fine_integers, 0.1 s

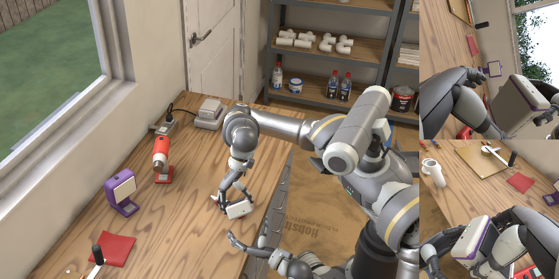R 531 -137 198, -20 48 -85, 90 -26 -35, 71, tips 11 -3 104, 18 82 106, 3 79 106, -11 79 102, -23 80 90. L 520 -94 143, -11 -91 40, -90 26 35, 81, tips 13 18 100, 18 -96 100, 3 -97 102, -11 -97 98, -24 -95 81. Camera 954 702 1179, -30 -73 -61, -92 39 -3
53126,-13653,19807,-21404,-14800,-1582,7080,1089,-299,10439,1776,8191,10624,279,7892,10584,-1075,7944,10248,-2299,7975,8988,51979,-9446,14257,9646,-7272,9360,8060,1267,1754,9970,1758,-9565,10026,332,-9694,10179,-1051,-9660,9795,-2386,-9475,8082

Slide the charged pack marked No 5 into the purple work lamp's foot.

53099,-13699,19911,-21403,-14808,-1567,5565,1188,3798,10142,1772,6160,10820,361,6376,10386,-978,7021,10240,-2355,7998,9003,51559,-11738,15009,9699,-7271,9619,8060,1266,1770,9985,1753,-9582,10018,334,-9694,10183,-1055,-9663,9790,-2360,-9505,8086
